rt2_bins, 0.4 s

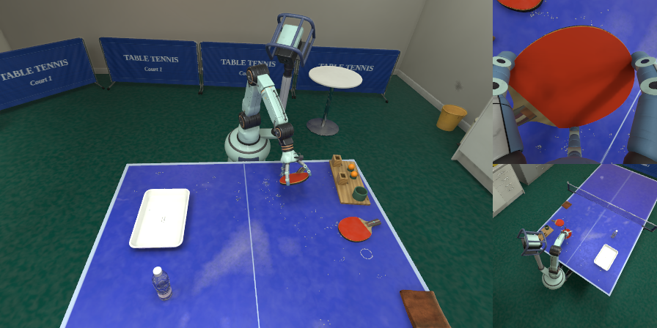R 490 198 200, 48 22 -85, 8 -97 -21, 142, tips 0 -87 143, 73 41 145, -73 41 145. Base. Camera 1519 -131 1178, -76 6 -65, 5 100 3

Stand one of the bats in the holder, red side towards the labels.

0 128 128 128 128 128 128 6 128 128 128 129 128 128 128 128 128 76 158 96
